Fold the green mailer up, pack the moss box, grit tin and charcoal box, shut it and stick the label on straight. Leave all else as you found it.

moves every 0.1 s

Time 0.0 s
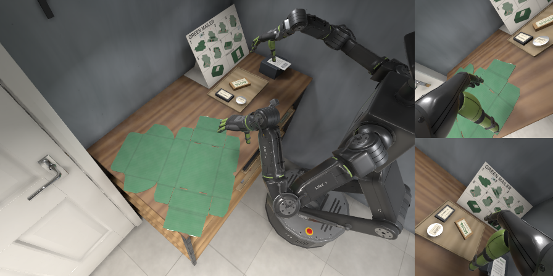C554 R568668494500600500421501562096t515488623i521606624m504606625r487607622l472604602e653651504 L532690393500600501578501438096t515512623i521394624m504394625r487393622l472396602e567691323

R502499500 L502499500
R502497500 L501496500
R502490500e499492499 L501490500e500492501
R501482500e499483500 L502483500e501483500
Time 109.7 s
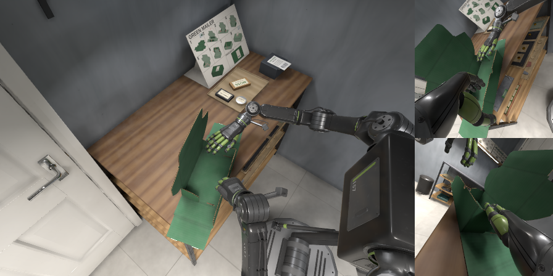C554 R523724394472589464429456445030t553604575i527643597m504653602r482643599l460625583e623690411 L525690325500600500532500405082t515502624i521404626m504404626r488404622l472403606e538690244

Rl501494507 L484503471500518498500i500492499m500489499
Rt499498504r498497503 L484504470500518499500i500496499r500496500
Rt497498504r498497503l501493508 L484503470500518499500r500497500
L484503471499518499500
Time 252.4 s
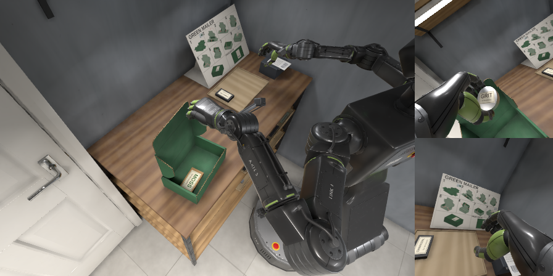C554 R570675494460589521465464586045t515517624i521576625m504577625r488577622l473579609e674650465 L502648378484594531565534432049t515486624i522421625m504424624r488428622l472426609e553621275

L501548501491490493500e485491510
L502548501491490493500t503482498i498514498m500503500e479496513
L502548501490490494500e474496517
L501548500490490494500e472497519
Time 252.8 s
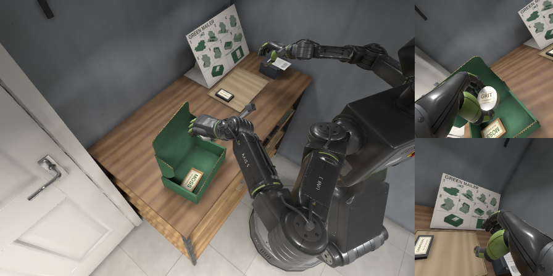C554 R570675494460589521465464586045t515517624i521576625m504577625r488577622l473579609e674650465 L502670378490598516577518439049t516486624i521421625m504424624r488428622l472426609e544618280

L501548500491491493500e471503522
L501549500491491493500e470507523
L501545500491491494500e471510523
L501527500494494497500
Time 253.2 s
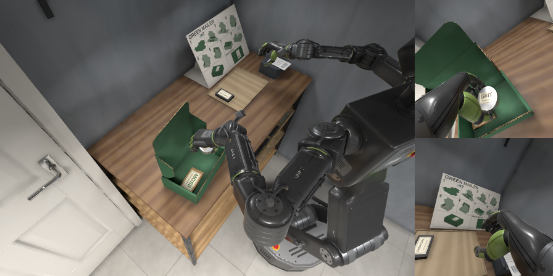C554 R570675494460589521465464586045t515517624i521576625m504577625r488577622l473579609e674650465 L502691378499600502586501449049t516486625i520420625m504424625r488428622l472426609e532621290

hold
Lt500482497i500514498
hold
L501501500
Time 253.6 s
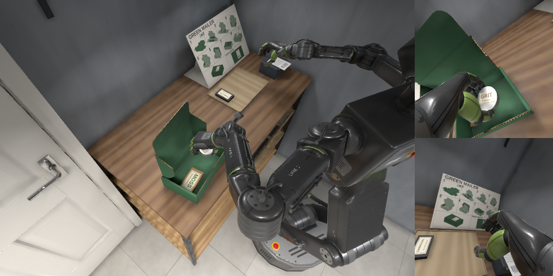C554 R570675494460589521465464586045t515517624i521576625m504577625r488577622l473579609e675650465 L502693378500600500587500451049t515486624i521420625m504424625r488428622l472426609e530621291

L497513502
L494525503
L495530503
L497531502
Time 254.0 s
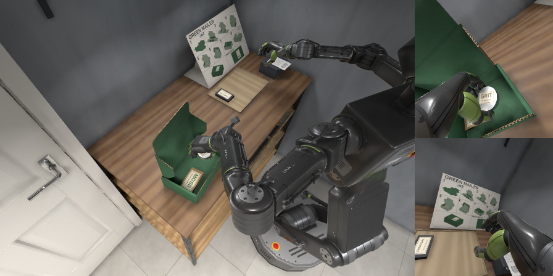C554 R570675494460589521465464586045t515517624i521576625m504577625r488577622l473579609e674650465 L499703379500600500587500451049t515486624i521420625m504424625r488428622l472426609e526624295

L499531500
L500530499
L501524499499500501500
L501517499
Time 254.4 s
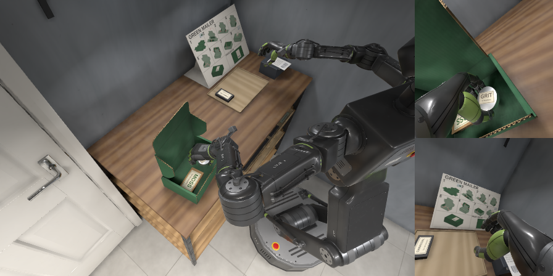C554 R570675494460589521465464586045t515517624i521576625m504577625r488577622l473579609e674650465 L499716380500600500587500451049t515486624i521420625m504424625r488428622l472426609e521627301

L501513499
L501511499t501487498i500510499m500502499
Lt500496500i500503500m500501500
L502501499t500501500i500499500m500499500r500499500l500499500
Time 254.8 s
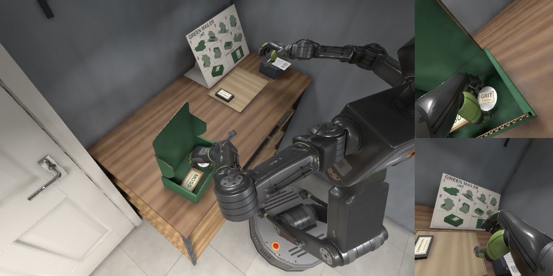C554 R570675494460589521465464586045t515517624i521576625m504577625r488577622l473579609e674650465 L499721380500600500587500451050t515487624i521420626m504424625r488428622l472426609e520629303

Lt500503500i500497500m500497500r500496500l500496500
Lt500504500i500495500m500495500r500494500l500494500
L501499500t500512500i500487500m500487501r500481500l498481498
Lt500509500i500492500r500485500l500484498
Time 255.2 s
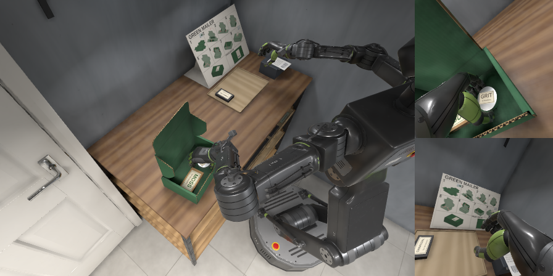C554 R570675494460589521465464586045t515517624i521576625m504577625r488577622l473579609e674650465 L499721380500600500587500451063t515493625i521413626m504417625r487419622l472416610e520629303

Lt500505500i499494500r500489499l501491498
Li499500500m500496500
Lt500499500i500501500m500497500
Lm500497500l500501500
Ll500501501
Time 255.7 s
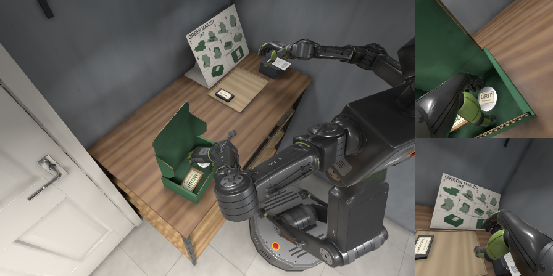C554 R570675494460589521465464586045t515517624i521576625m504577625r488577622l473579609e674650465 L499721380500600500587500451074t515498624i521409626m504409625r487408621l473408608e520629303

Ll500499500
Ll500499500
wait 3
Lm500500499
L500499500
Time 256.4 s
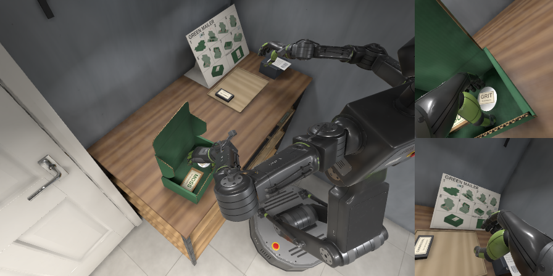C554 R570675494460589521465464586045t515517624i521576625m504577625r488577622l473579609e674650465 L499721380500600500587500451074t515498624i521409626m504408625r487408621l473407608e520629303

Lm500501500
hold
hold
L501487499
L502475499
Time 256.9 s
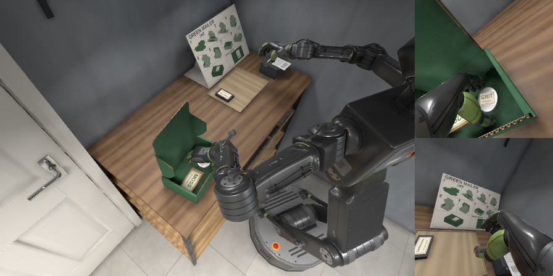C554 R570675494460589521465464586045t515517624i521576625m504577625r488577622l473579609e674650465 L498719380500600500587500451073t515497624i521409626m504409625r487408621l473407608e520628303

L503467499501500500500
L505463499e513492484
L507461497e515492482
L510461495
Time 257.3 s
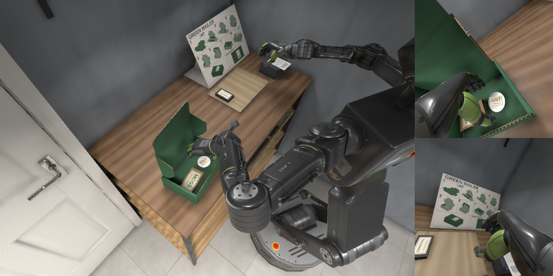C554 R570675494460589521465464586045t515517624i521576625m504577625r488577622l473579609e675650465 L500704379499600500587501451073t515497624i521409626m504409625r487408621l473407608e526624295

L514462493500500499500
L516461494500501499500t500501500i500499500m500499500r500499500
L512452500501506500500
L506443507501512500500e514494489
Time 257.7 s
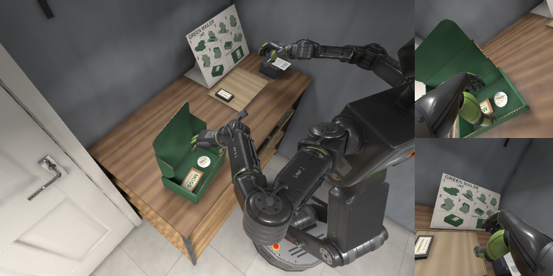C554 R570675494460589521465464586045t515517624i521576625m504577625r488577622l473579609e674650465 L505686377499600500585501448074t515498624i521409626m504408625r487408621l473407608e534619288

L504440512500515499500e506499494
L504440516500515499500e496502503
L506443521500516500500e485507512
L508445526501516500500e476509522
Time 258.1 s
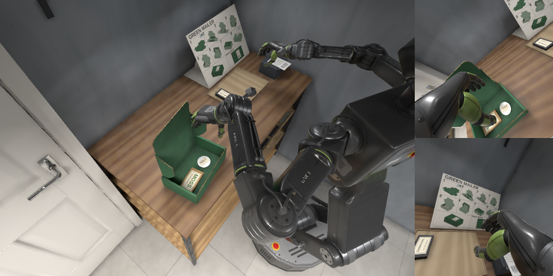C554 R570675494460589521465464586045t515517624i521576625m504577625r488577622l473579609e674650465 L507661383499600500571500430075t515498624i521408626m504408625r487408621l473407608e533620289

L509448532501517500500
L511453537500517500500
L512462538499515500500
L511470537499514499500
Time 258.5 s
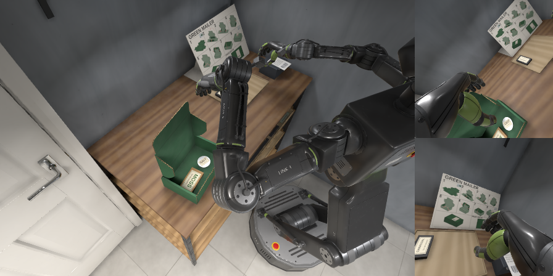C554 R570675494460589521465464586045t515517624i521576625m504577625r488577622l473579609e674650465 L510641398500600500552500415075t515498624i521408626m504408625r487408621l473407608e516627309

Re499500500 L511475540500514500500e470531580
L513477547500515500500e480521583
L515480554500517501500e490507579
L517487557500518501500e498498565
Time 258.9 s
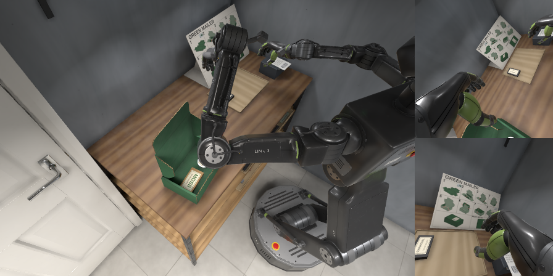C554 R569675494460589521465464586045t515517624i521576625m504577625r488577622l473579609e674650465 L515631419500600500531500405075t515498624i521408626m504408625r487408621l473407608e507636344

L516496556500517501500e503496552
L515505556501517501500e506499545
L514515555501517500500
L513523552501517500500
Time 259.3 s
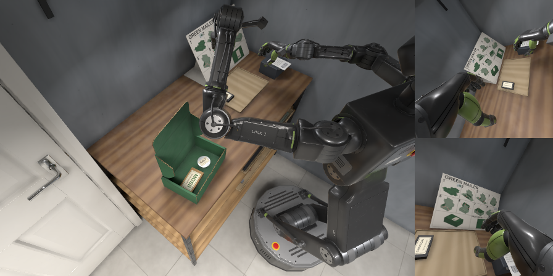C554 R570675494460589521465464586045t515517624i521576625m504577625r488577622l473579609e674650465 L521633444500600499504499400075t515498624i521408626m504408625r487408621l473407608e509636366

L512530549501516501500
L511536546501516501500
L511541542501516500500
L510545538501515500500
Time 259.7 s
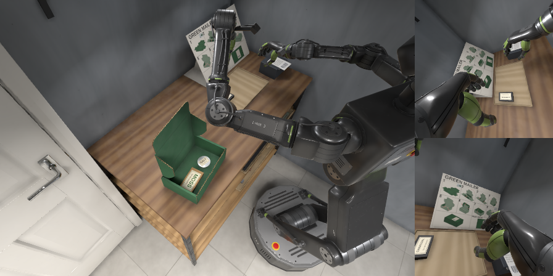C554 R570675494460589521465464586045t515517624i521576625m504577625r488577622l473579609e674649465 L526648464500600499479499402075t515498624i521408626m504408625r487408621l473407608e515642380

L508549533501515501500
L507553528501515501500
L506556522501514500500
L504558517501514500500
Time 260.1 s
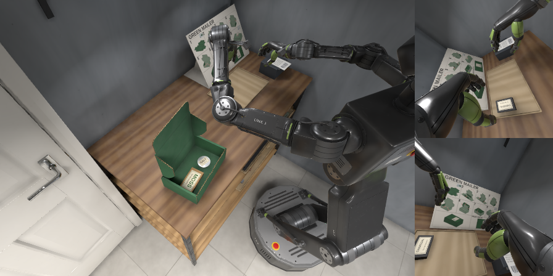C554 R570675494460589521465464586045t515517624i521576625m504577625r488577622l473579609e674649465 L529670478500600499457499410075t515498624i521408626m504408625r487408621l473407608e521650388

L503559513501515501500
L503559510501515501500
L503547506500511500500
L502523502500505500500
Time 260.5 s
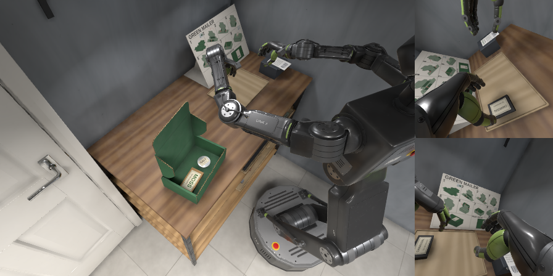C554 R570675494460589521465464586045t515517624i521576625m504577625r488577622l473579609e674649465 L530695483500600499439500421075t515498624i521408626m504408625r487408621l473407608e527659393

hold
hold
hold
hold
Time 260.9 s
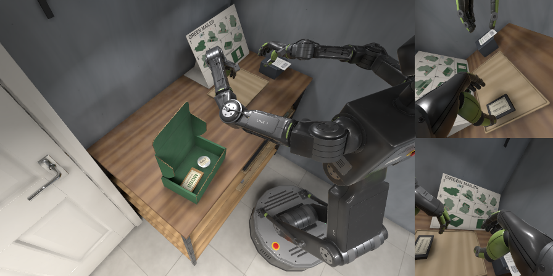C554 R570675494460589521465464586045t515517624i521576625m504577625r488577622l473579609e674649465 L530696483500600500438500421075t515498624i521408626m504408625r487408621l473407608e527659393

L500514500
L498530500
L498536500500501501500
L498533500
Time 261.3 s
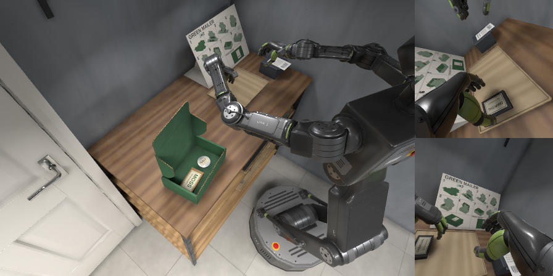C554 R570675494460589521465464586045t515517624i521576625m504577625r488577622l473579609e674649465 L529707483500600500438500421075t515498624i521408626m504408625r487408621l473407608e529663393

L500526500
L500517499
L501513499
L502511499
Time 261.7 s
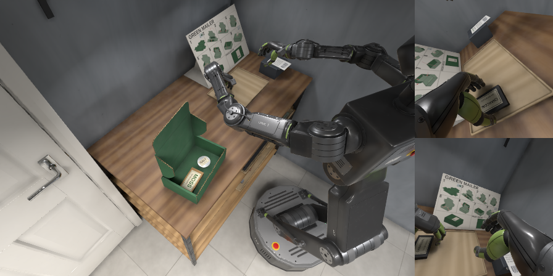C554 R570675494460589521465464586045t515517624i521576625m504577625r488577622l473579609e674649465 L529717484500600500438500422075t515498624i521408626m504408625r487408621l473407608e532666394

L503507501
L505502503
L505501503
L505502502
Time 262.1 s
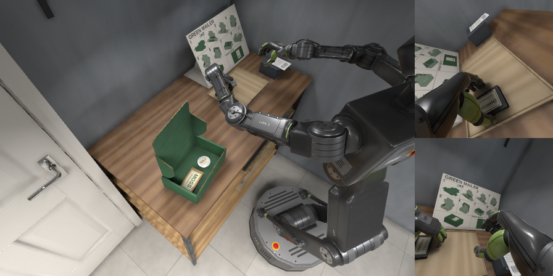C554 R570675494460589521465464586045t515517624i521576625m504577625r488577622l473579609e674649465 L530720485500600500438500422075t515498624i521408626m504408625r487408621l473407608e533667396

L503502501
hold
hold
Lt500495500i500505500m500506500r500507500l500505501
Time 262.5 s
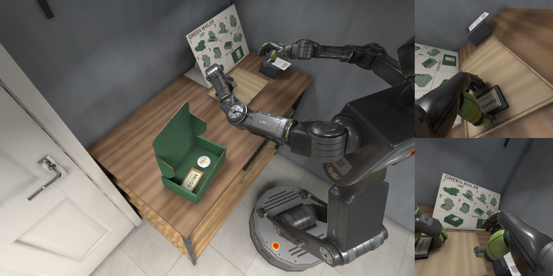C554 R570675494460589521465464586045t515517624i521576625m504577625r488577622l473579609e674649465 L530720486500600500438500422075t515498624i521408626m504408625r487408621l473407608e534667397

Lt500489500i500511500m500512500r500513500l500511501
Lt500489500i500511500m500512500r500513500l500513501
Lt500489500i500511500m500512500r500512500l500512500
Lt500490500i500511500m500511500r500505500l500505500
